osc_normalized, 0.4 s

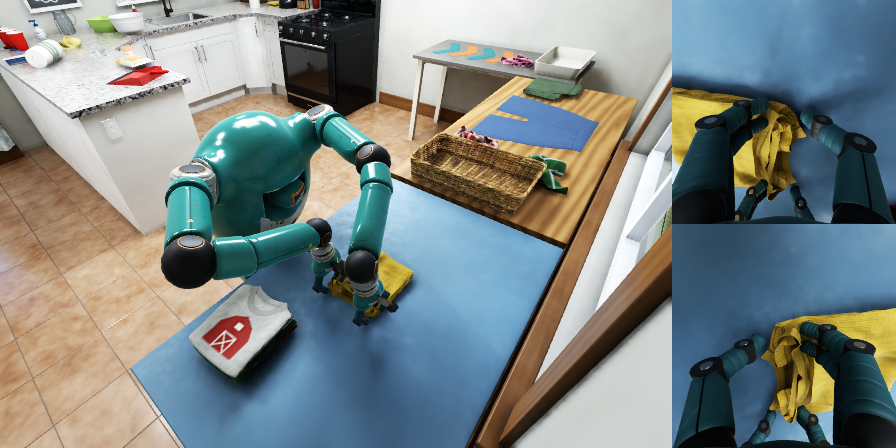R 399 -63 802, 0 18 -98, 0 98 18, 38, tips 0 -29 145, 12 26 147, -12 26 147. L 549 -66 803, 1 23 -97, 0 -97 -23, 35, tips 0 27 145, 12 -24 147, -12 -25 147. Base. Camera 838 -491 1574, -52 54 -66, 73 68 -3

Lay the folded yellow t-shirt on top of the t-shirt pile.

[-0.004, 0.029, -0.001, 0.096, 0.000, 0.001, 0.62, 0.000, 0.035, 0.002, 0.000, -0.034, 0.000, 0.000, -0.037, 0.001, 0.002, 0.032, 0.001, 0.110, -0.006, 0.011, 0.66, 0.000, -0.025, 0.005, 0.000, 0.040, 0.000, 0.000, 0.033, 0.000, 0.000, 0.000, 0.000]
